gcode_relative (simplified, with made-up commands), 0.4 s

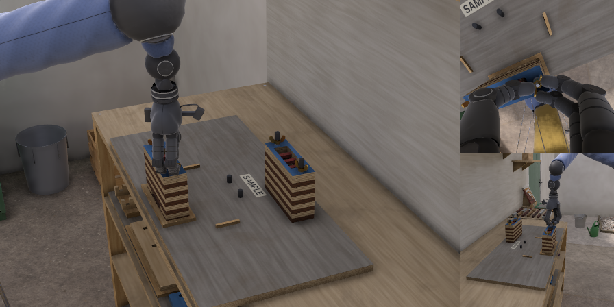R 607 -194 158, 0 0 -100, -45 -89 -1, 3, tips 0 -15 159, 15 14 160, -15 7 159. Base. Camera 200 -1721 1025, 30 83 -47, 93 -36 -3

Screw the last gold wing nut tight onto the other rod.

G91 G1 X4.0 Y2.4 Z-0.1 A0.1 B0.1 C-41.1 S0.0
